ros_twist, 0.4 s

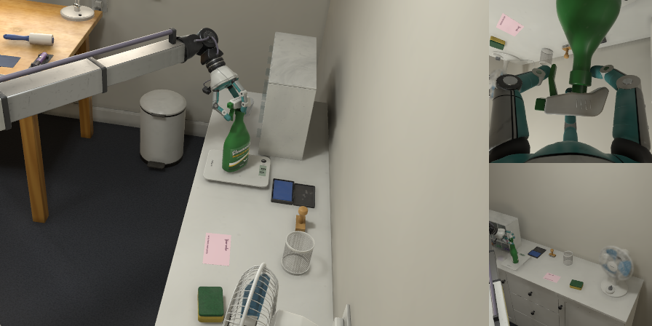R 1037 -106 1071, 7 -75 -66, 94 -17 29, 51, tips 0 -42 147, 36 21 147, -15 8 144. Camera -68 -1303 2077, 56 58 -60, 77 -63 11

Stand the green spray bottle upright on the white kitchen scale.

twist: {linear: {x: -0.002, y: 0.001, z: 0.000}, angular: {x: 0.00, y: -0.01, z: 0.00}}
gripper: {position: 0.036}
thumb: {thumb_x: 0.000, thumb_y: 0.000, thumb_z: 0.000}
index: {index_x: 0.000, index_y: 0.000, index_z: 0.000}
middle: {middle_x: 0.000, middle_y: 0.000, middle_z: 0.000}
